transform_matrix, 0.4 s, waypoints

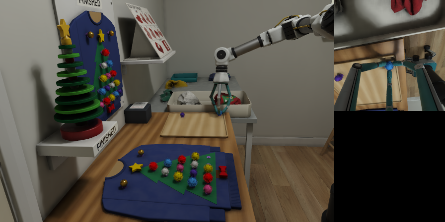R 411 -517 851, 4 25 -97, -77 63 13, 22, tips 0 -18 199, 15 9 199, -15 9 199. Base. Camera 466 717 1281, 17 -93 -32, -98 -16 -6
matrix: -0.638 -0.769 0.040 0.411 -0.739 0.625 0.251 -0.517 -0.218 0.130 -0.967 0.851; gripper: 0.022; thumb: 0.000 -0.018 0.199; index: 0.015 0.009 0.199; middle: -0.015 0.009 0.199
base: 0.000 0.000 0.000

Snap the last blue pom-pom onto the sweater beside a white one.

matrix: -0.642 -0.765 0.049 0.412 -0.733 0.632 0.253 -0.505 -0.225 0.127 -0.966 0.880; gripper: 0.006; thumb: 0.000 -0.009 0.197; index: 0.004 0.002 0.195; middle: -0.004 0.002 0.195
